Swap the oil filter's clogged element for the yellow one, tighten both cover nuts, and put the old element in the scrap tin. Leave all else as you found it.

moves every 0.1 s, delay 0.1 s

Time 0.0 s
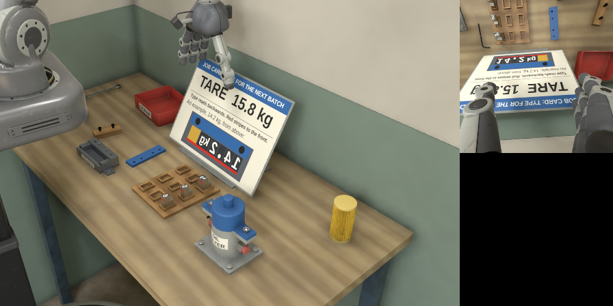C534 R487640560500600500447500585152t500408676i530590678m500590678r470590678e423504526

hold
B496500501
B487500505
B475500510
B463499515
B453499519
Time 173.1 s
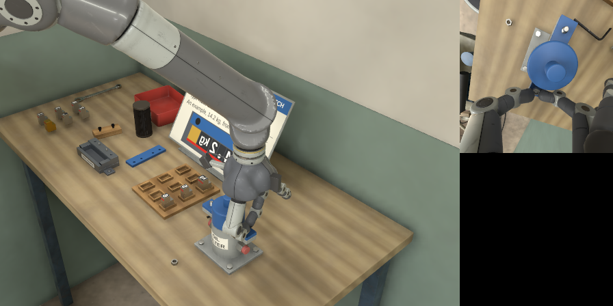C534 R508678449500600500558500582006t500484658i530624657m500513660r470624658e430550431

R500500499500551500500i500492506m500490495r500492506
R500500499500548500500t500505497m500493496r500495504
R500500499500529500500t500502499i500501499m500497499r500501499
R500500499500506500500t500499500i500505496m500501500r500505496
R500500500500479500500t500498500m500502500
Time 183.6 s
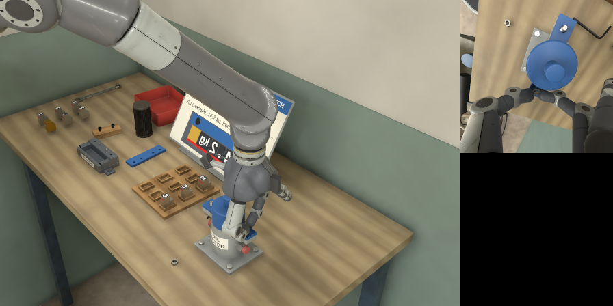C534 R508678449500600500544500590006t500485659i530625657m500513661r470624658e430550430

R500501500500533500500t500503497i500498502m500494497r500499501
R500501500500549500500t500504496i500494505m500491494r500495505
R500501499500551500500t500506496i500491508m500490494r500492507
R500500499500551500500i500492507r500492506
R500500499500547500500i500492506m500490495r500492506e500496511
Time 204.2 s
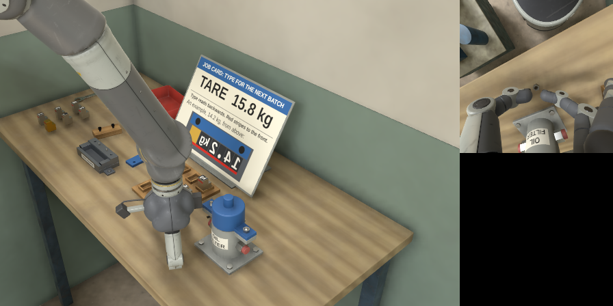C534 R469697449500600500482500598013t500481658i530624657m500517661r470625657e425543422

R500513500e505510500
R500507500e503506499
R500502500e501502500
hold
hold
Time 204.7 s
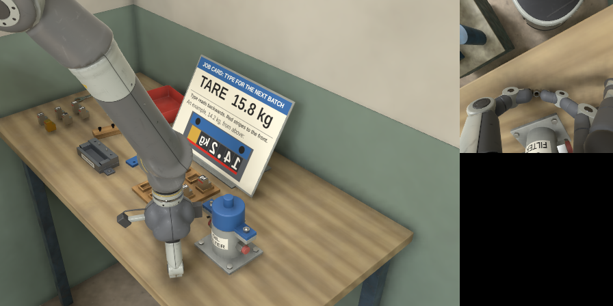C534 R469702449500600500482500598013t500481658i530624657m500517661r470625657e427547423

Rt500504500m500495500
Rt500505500
Rm500494500
Rt500504500m500494500
Rt500501499i500499501m500496498r500499501
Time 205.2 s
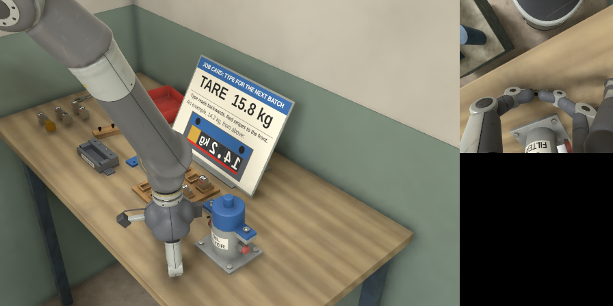C534 R469702449500600500482500598006t500484658i530624657m500513661r470625657e427547423

Rt500502498i500495504m500495496r500496503
R500500500i500493506r500495505
R500497500t500504498i500493506m500493497r500493506
R500493500t500505498i500492506m500493497r500492506
R500490500t500506497i500492506m500492497r500493506
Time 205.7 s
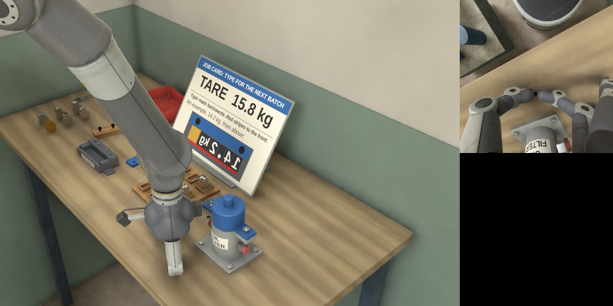C534 R469701449500600500482500598005t500484658i530617663m500512660r470619662e427547423

R500487500i500492505m500491496r500493505
R500481500t500506496i500492505m500490495r500493505
R501475501500501500500t500507496i500492505m500490494
R506468507500504500500i500492505r500495503
R512464514500508500500i500492504r500496503
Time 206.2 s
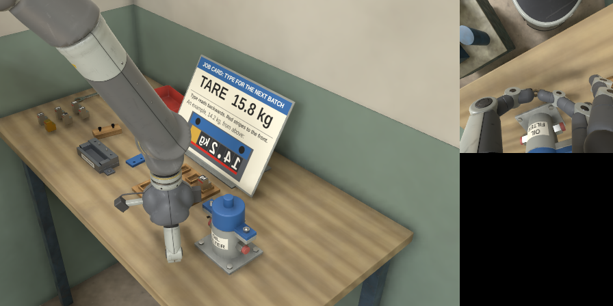C534 R469690449501600500483500599005t500484659i530605671m500512661r470608670e423540422

R518462520500513501500i500494503r500496502
R523462525500516501500i500495502
R526466528500518501500i500496502r500500499e499493516
R526472529500519500500r500497501e502498517
R523482525500516500500r500495503
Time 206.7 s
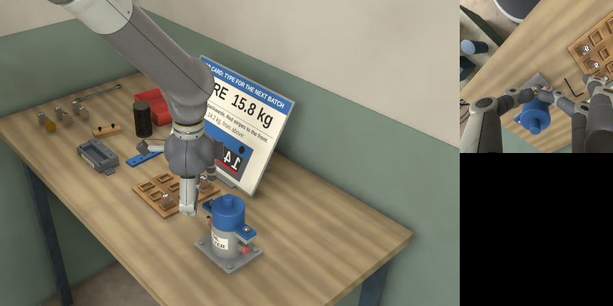C534 R481670462500600500512500599005t500484659i530596676m500512661r470604672e419531428

R519491520500513500500r500493503
R512504513500509500500
R507514507500504500500
R503519502r500498501
R501519500
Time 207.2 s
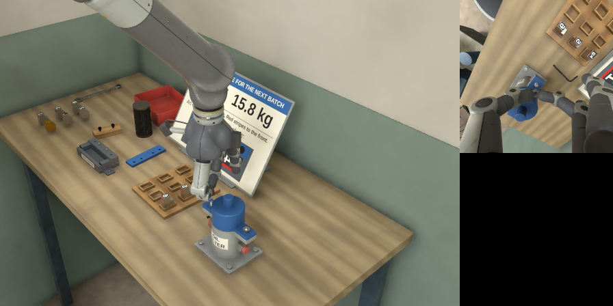C534 R489671470499600500529500596005t500484659i530595676m500512661r470596675e423535436

R500511500500500499500
R499503500
hold
hold
R501502499
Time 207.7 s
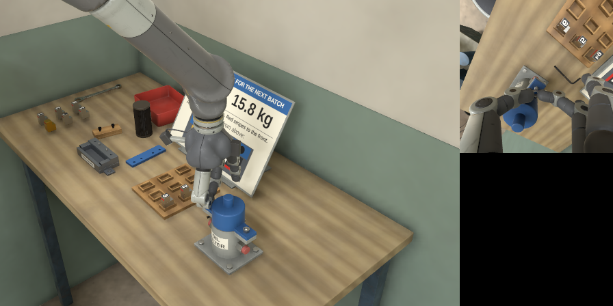C534 R489675470500600500529500596005t500484659i530595676m500512661r470595676e425538436

R501504500
R500504500
R500503500
R499503500
R499503500
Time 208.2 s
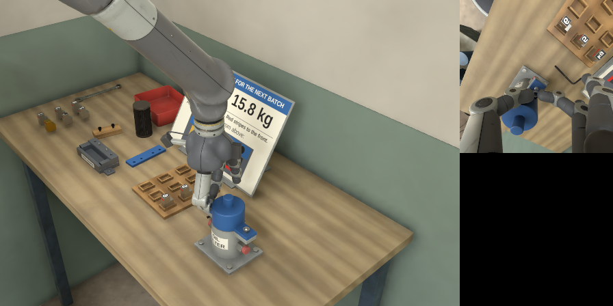C534 R489676470500600500529500596005t500484659i530595676m500512661r470595676e426539436

R500504500
R500505500
hold
R499503500
hold
